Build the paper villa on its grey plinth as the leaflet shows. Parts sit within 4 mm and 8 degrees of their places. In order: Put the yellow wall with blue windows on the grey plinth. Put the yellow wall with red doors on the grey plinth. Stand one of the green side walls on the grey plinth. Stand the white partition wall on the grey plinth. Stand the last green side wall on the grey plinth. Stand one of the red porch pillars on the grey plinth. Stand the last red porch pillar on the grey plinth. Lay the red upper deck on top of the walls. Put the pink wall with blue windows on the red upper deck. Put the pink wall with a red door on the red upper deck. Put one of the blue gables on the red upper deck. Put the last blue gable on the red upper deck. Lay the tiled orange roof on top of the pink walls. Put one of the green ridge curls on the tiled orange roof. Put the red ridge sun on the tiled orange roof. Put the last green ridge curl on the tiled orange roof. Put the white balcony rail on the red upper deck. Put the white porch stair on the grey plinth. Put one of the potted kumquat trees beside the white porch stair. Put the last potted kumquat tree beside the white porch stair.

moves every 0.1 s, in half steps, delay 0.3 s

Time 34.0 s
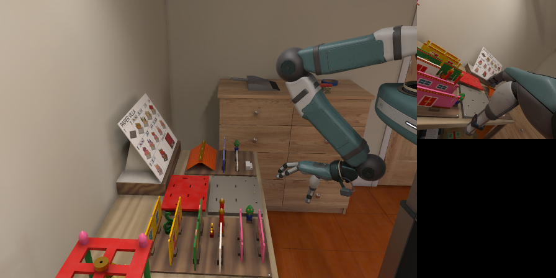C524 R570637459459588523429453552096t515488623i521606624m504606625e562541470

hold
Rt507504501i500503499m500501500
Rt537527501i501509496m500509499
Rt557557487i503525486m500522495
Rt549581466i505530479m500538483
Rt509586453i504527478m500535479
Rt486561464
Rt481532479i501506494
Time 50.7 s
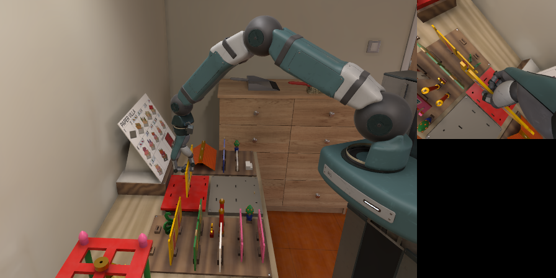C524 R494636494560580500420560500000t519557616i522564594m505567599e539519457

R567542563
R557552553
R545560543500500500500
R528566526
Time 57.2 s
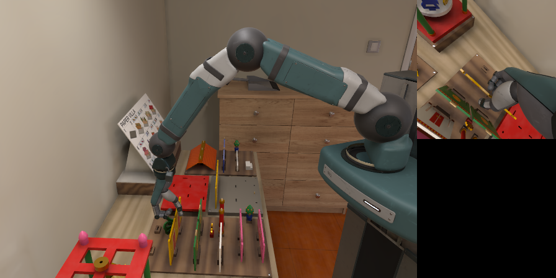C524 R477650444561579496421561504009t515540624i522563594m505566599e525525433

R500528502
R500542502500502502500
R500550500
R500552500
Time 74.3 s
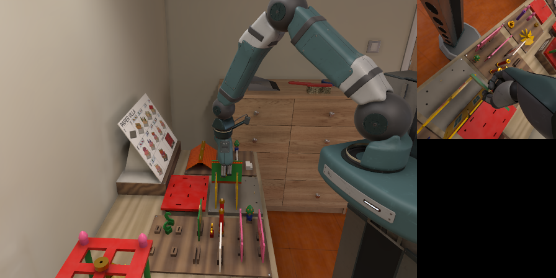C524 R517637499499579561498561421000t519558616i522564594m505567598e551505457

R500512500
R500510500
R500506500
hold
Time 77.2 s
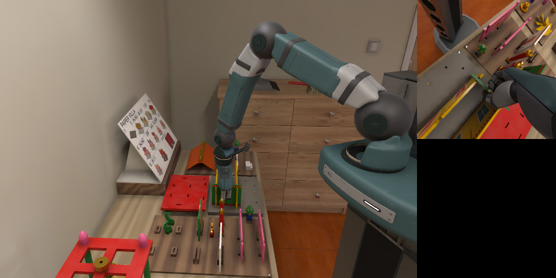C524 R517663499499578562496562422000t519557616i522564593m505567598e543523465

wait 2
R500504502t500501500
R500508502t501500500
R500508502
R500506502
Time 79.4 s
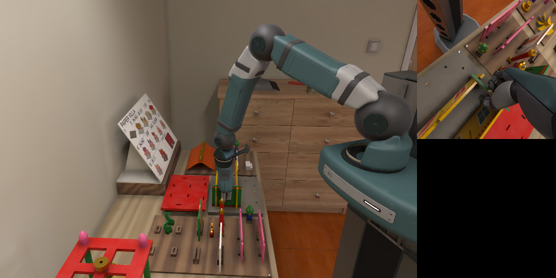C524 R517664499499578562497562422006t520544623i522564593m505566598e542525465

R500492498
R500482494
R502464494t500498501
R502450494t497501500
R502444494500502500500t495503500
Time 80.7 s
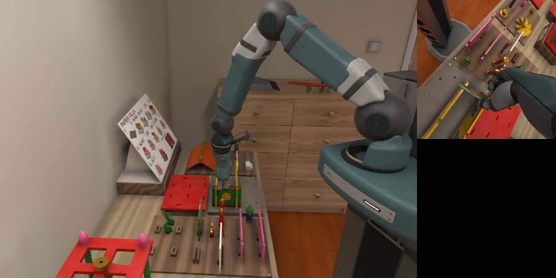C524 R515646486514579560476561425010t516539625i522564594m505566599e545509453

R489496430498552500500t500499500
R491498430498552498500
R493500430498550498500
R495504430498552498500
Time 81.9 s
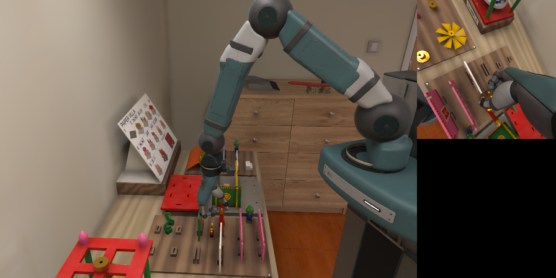C524 R513648441559580511421560486010t516540625i522564594m505566599e536507432

R502522488500512500500
R502512496
hold
hold
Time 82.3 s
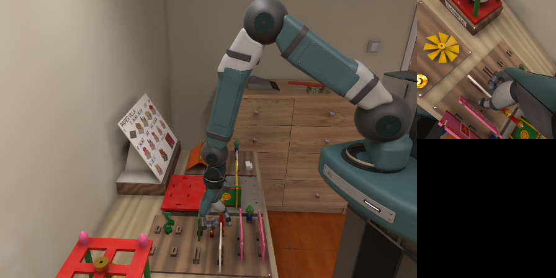C524 R514653433560580497420560504010t516540625i522564594m505566599e532510430

R500514500
R498528500
R498542500
R500550500
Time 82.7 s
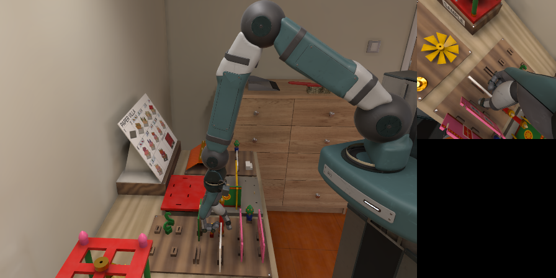C524 R514654432560580496420560505010t516540625i522564594m505566599e532512430

R500552500
R500546500
R502530500500496500500
R504512500500494500500
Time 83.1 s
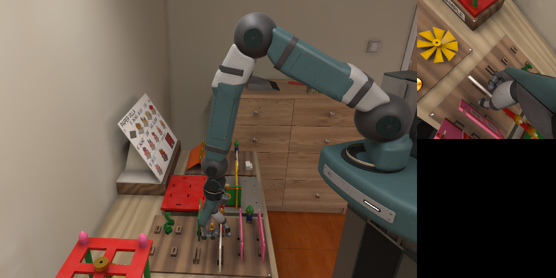C524 R514665432560580496420560505010t516540625i522564594m505566599e527520431

R506502500500494500500
R506500500500494500500
hold
R502500500500498500500
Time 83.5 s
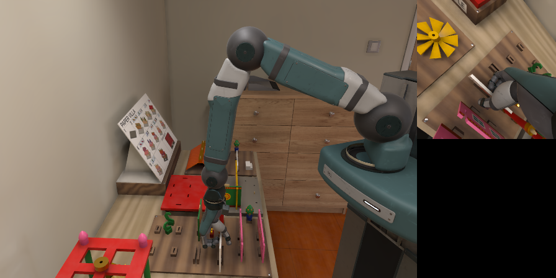C524 R515669432560580498420561502010t516540625i522564594m505566599e525524432

hold
hold
Rt503518492
hold
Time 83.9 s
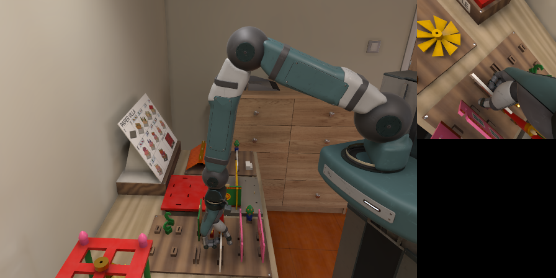C524 R515669432560580499420560501010t516540625i522564594m505566599e525524432

Rt503516492
Rt503511493
Rt502510494
Rt502511494i500499500
Rt502511493m500499500
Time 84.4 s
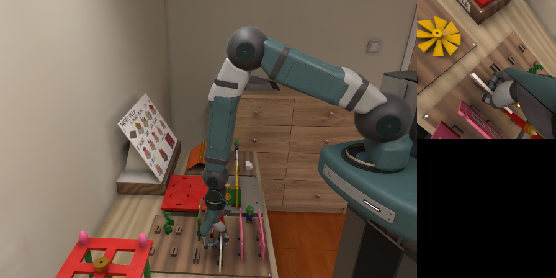C524 R515669432560580499420560501000t519556617i522564594m505567599e525524432

hold
Rt501510494
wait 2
R500490500
R500480500
R500470500
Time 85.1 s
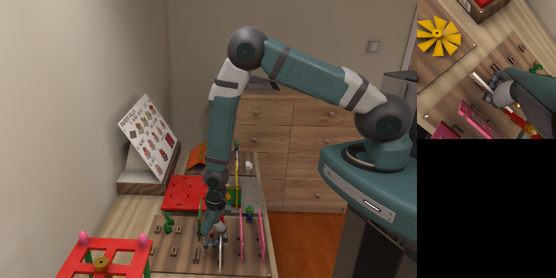C524 R515669432560580499420560501000t519558616i523565593m505568598e525524432

R500462500
R500448506500496500500
R496434516500490500500
R493424534500478500500
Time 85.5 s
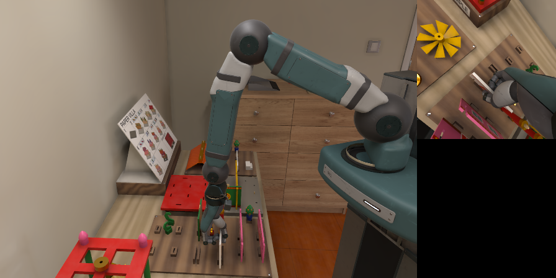C524 R515662432560580500420560501000t518558616i523565593m505568598e528518431

R489422552500468500500
R487430570500460498500
R485442580500454498500
R487454586500452500500
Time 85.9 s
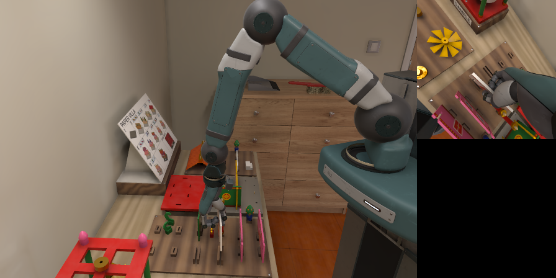C524 R514647440559580509421560489000t518558616i523565593m505568598e536506433

R491462588500450500500
R495468590500450500500
R497474592500450500500
R501480594500450500500
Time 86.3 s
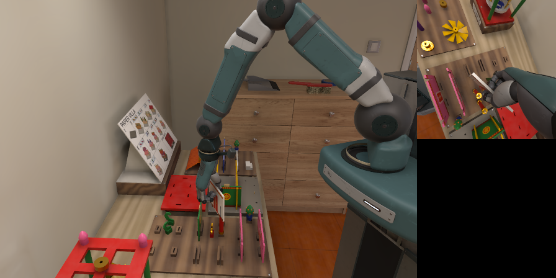C524 R511637459553580529430560462000t518558616i523565593m505568598e543502439

R505484596500450500500
R510488598500450500500
R512492602500450500500
R516498602500452500500
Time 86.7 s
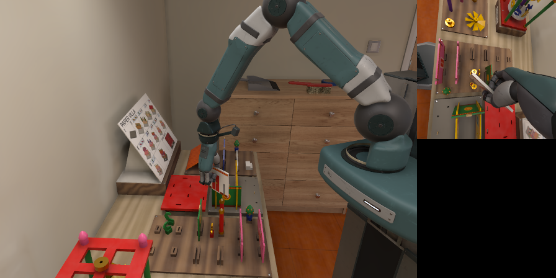C524 R511632480538580546449560439000t518558616i523565593m505568598e547502447

R520504602502452500500
R524510600502452502500
R527518594502454500500
R525526580500462500500
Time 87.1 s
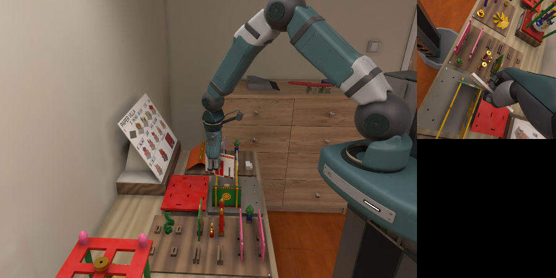C524 R513631503519580557474560424000t518558616i523565593m505568598e551506457

R519532562500472500500
R511530536502482500500
R506524516
R502514504
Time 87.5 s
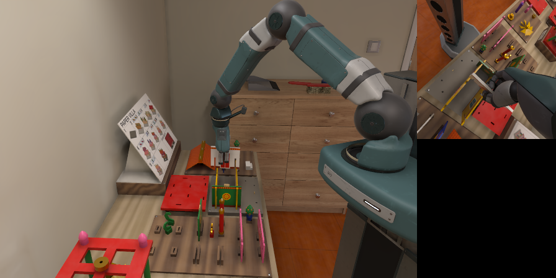C524 R518637521502580560497560420000t518558616i523565593m505568598e553512467

R500506500500500500500
hold
hold
R500506498500502500500
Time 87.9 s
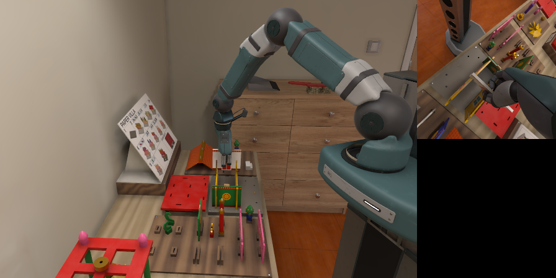C524 R518640523500580561499561420000t518558616i523565593m505568598e553515469

R502514496500504500500
R502518498500504500500
R502518498498504498500
R500514500
R498510500500500500500
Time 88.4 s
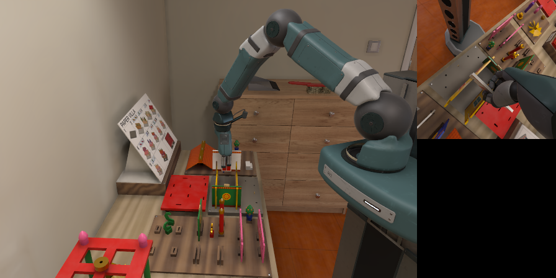C524 R519643523501580561498561420000t518558616i523565593m505568598e552517470

R500506500
hold
hold
hold
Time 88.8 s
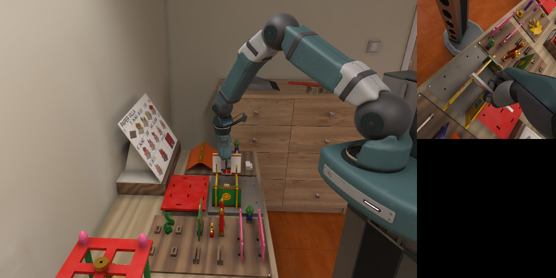C524 R519645523502580560497560420000t518558616i523565593m505568598e552519471

R500512500
R500524500
R500534500
R500536500
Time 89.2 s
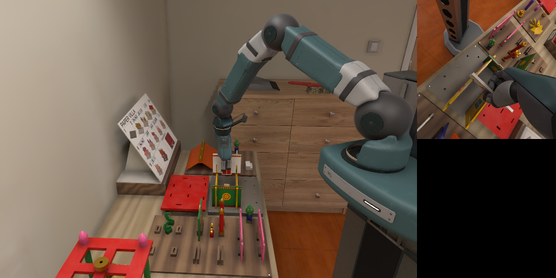C524 R519646523502580560497560420000t518558616i523565593m505568598e551519471

R500532500
R500528500
R500522500
R500516500
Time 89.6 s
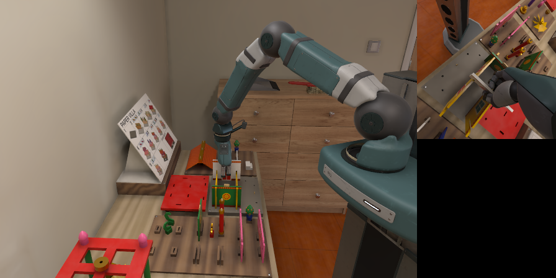C524 R519653523502580560497560420000t518558616i523565593m505568598e550525473

R500506500
hold
hold
R500512500
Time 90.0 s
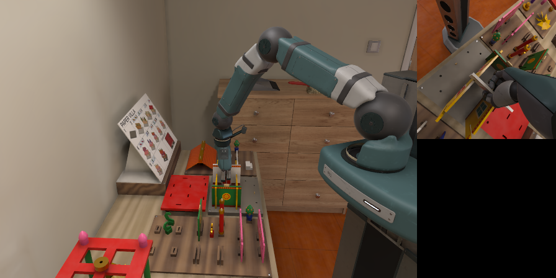C524 R519657523502580560497560420000t518558616i523565593m505568598e549527474

R500522500
R500530500
R500532500
R500528500
R500520500
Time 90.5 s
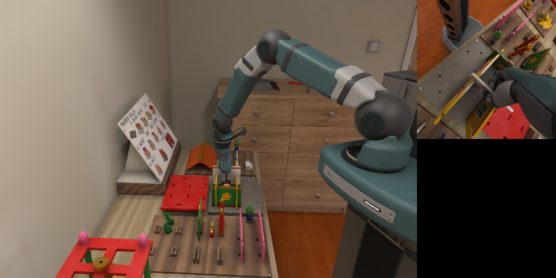C524 R519660523502580560497560420000t518558616i523565593m505568598e548530475

R500512498
hold
hold
hold
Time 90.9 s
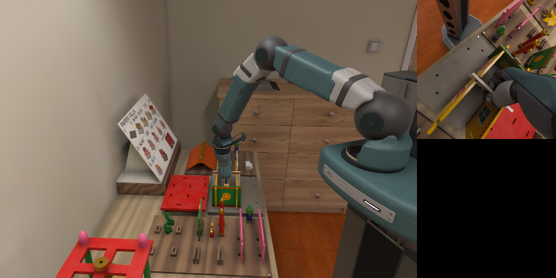C524 R519666523502580560497560420000t518558616i523565593m505568598e547534476

R500502500t500499501i500499500m500499500
R500506500
R500508500t500499501
R500508500t500499501
Rt500499501
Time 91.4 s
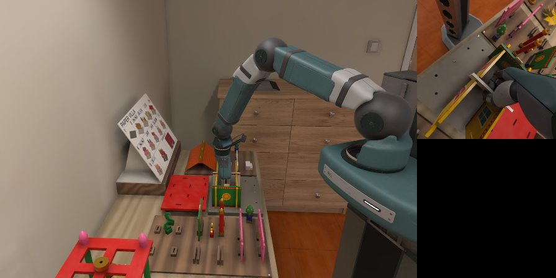C524 R519666523502580560497560420000t518557617i523565594m505568598e547535476

Rt500499500
hold
hold
Rt500496502
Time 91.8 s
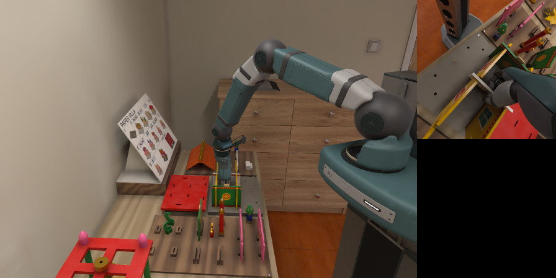C524 R519667522502580560497560420000t518554618i523564593m505567598e547536476

hold
Rt500496502
Rt500496502
Rt499496502
Rt499496502
Rt499496502
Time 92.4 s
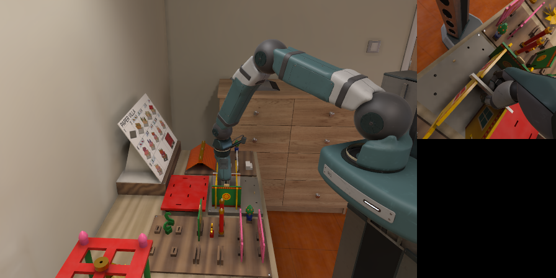C524 R519667523502580560497560420002t518549621i523564593m505567598e547536476

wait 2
R500492496t500488503
R500480492
R500460494t499494502
R500444496t499501500
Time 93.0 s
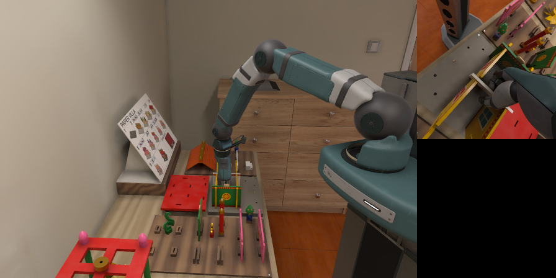C524 R519666522502580560497560420011t517539625i523564593m505567598e547535476

R498442496498504500500t499503499
R494446492500508500500t499503499
R484454476500520500500
R473462458500532500500
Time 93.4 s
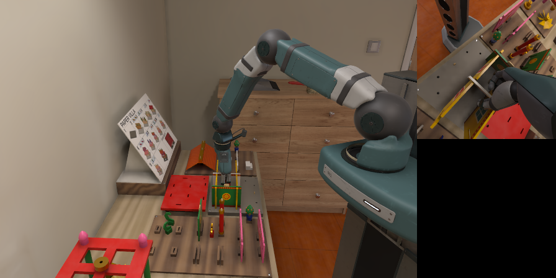C524 R518656521503580560496560420013t516537625i523564593m505567598e549526473

R467472445500542498500
R465478437500550498500
R465484435500552500500
R465488435500554500500
